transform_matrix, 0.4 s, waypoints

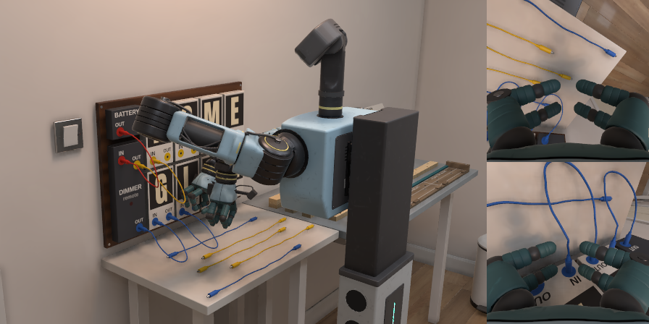R 539 9 81, 7 49 -87, 1 87 49, 27, tips 19 -21 109, 19 22 109, -19 22 109, -19 -22 109. L 303 146 132, 1 16 -99, -42 89 14, 18, tips 19 17 109, 19 -17 109, -19 -17 109, -19 16 109. Base. Camera -683 1263 741, 61 -75 -27, -77 -63 1
right matrix: -0.998 0.006 0.067 0.539 0.038 0.871 0.490 0.009 -0.056 0.492 -0.869 0.081; gripper: 0.027; thumb: 0.019 -0.021 0.109; index: 0.019 0.022 0.109; middle: -0.019 0.022 0.109; ring: -0.019 -0.022 0.109
left matrix: -0.905 -0.424 0.014 0.303 -0.417 0.895 0.161 0.146 -0.081 0.140 -0.987 0.132; gripper: 0.018; thumb: 0.019 0.017 0.109; index: 0.019 -0.017 0.109; middle: -0.019 -0.017 0.109; ring: -0.019 0.016 0.109
base: 0.000 0.000 0.000

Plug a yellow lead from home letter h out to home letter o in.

right matrix: -0.948 0.295 0.116 0.486 0.317 0.858 0.405 -0.028 0.020 0.421 -0.907 0.098; gripper: 0.009; thumb: 0.019 -0.015 0.107; index: 0.019 0.013 0.106; middle: -0.019 0.012 0.106; ring: -0.019 -0.013 0.106
left ring: -0.019 0.017 0.109
